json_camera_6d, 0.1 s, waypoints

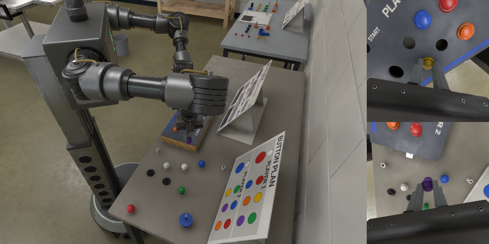R 25 67 1004, 1 71 70, 100 -8 6, 21. L -8 -33 1216, 1 71 71, -97 17 -16, 20. Base. Camera 907, -1 -71 -70
{"right": {"position": [0.025, 0.067, 1.004], "rotation": [-0.097, -0.699, 0.709, 0.995, -0.076, 0.062], "gripper": 0.021}, "left": {"position": [-0.008, -0.033, 1.216], "rotation": [0.233, 0.687, -0.688, -0.972, 0.171, -0.159], "gripper": 0.020}, "base": [0.000, 0.000, 0.000]}

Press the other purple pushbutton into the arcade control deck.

{"right": {"position": [0.025, 0.067, 1.004], "rotation": [-0.097, -0.699, 0.709, 0.995, -0.076, 0.061], "gripper": 0.000}, "left": {"position": [-0.008, -0.034, 1.214], "rotation": [0.233, 0.686, -0.690, -0.972, 0.174, -0.155], "gripper": 0.034}, "base": [0.000, 0.000, 0.000]}
